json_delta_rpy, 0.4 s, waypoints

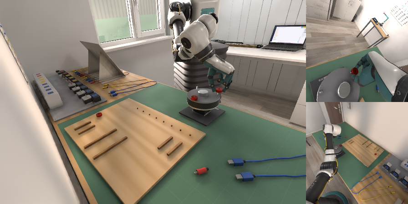R 606 -211 120, 0 0 -100, 44 90 0, 11, tips 15 28 124, 15 63 125, 7 45 63, -10 43 56, -22 41 51. Base. Camera 1103 -545 387, -87 13 -48, 19 98 -9

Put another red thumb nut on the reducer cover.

{"arm": {"position": {"x": 0.1, "y": 0.3, "z": -5.1}, "rotation": {"roll": -0.1, "pitch": 0.1, "yaw": 0.0}, "grip": 0.00, "thumb": {"thumb_x": 0.4, "thumb_y": 7.8, "thumb_z": -1.9}, "index": {"index_x": 1.0, "index_y": -7.6, "index_z": -2.2}, "middle": {"middle_x": 0.0, "middle_y": -0.5, "middle_z": 0.3}, "ring": {"ring_x": -0.1, "ring_y": 0.3, "ring_z": -0.4}, "little": {"little_x": 0.6, "little_y": -0.5, "little_z": 0.6}}, "base": {"forward": 0.1, "left": 0.1, "turn_left": 0.0}}
